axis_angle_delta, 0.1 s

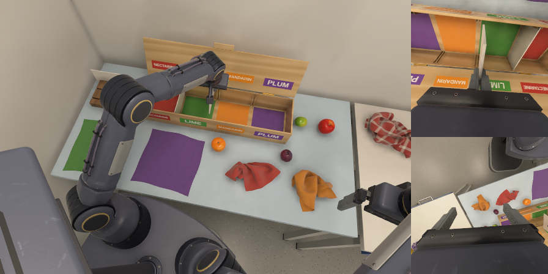R 305 -418 472, 0 0 -100, 0 100 0, 110. L 641 96 202, 32 9 -94, -27 96 0, 3. Base. Camera 92 -141 1003, 39 19 -90, 44 -90 0

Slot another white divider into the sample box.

right position: 0.0 0.0 0.0
left position: 0.3 -1.2 -1.2; rotation: 0.05 -0.12 -0.99 0.6; gripper: 0.0
base: 0.0 0.0 0.0
